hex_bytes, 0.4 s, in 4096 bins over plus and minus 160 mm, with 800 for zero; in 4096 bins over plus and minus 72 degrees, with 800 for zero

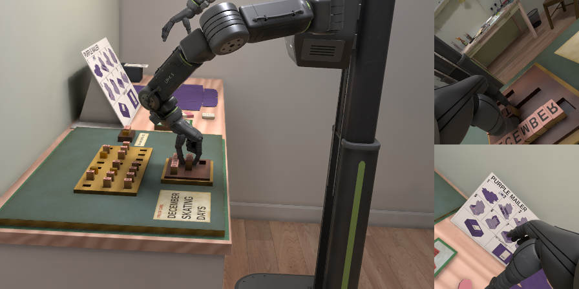R -126 243 2006, 0 100 0, -100 0 0, 81, tips 13 -10 103, 18 89 104, 3 90 105, -11 90 102, -24 88 86. L -46 494 1407, 1 100 0, -100 1 0, 10, tips 13 -23 104, 13 -53 106, 5 -38 53, -8 -36 47, -18 -35 43. Base. Camera 1343, 2 30 95, 100 -6 0

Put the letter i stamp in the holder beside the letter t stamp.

800800800800800800000800800800800800800800800800800800800800800800806803784800800800D977FF80D8018017EA80280080781A800800800800800800800800800
